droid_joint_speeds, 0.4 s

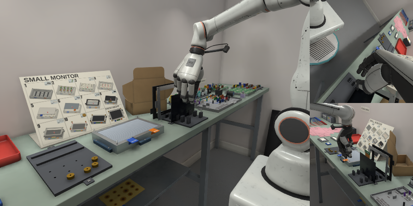R joints 17 -5 109 -7 90 -149, 478 -80 150, 21 -32 -92, -10 93 -35, 19, tips 21 46 176, 33 87 178, 9 87 178, -14 57 94, -30 55 84. Torso joints 405. Base. Camera 34 639 339, 66 -70 -25, -73 -68 -2

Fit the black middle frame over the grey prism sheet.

[0.50, 0.46, -0.57, 0.06, 0.53, 0.30, 0.86, 0.000, 0.000, 0.000, 0.000, 0.000, 0.000, 0.000, 0.000, 0.000, 0.000, 0.000, 0.000, 0.000, 0.000, 0.000, 0.000, 0.000, 0.000, 0.000]
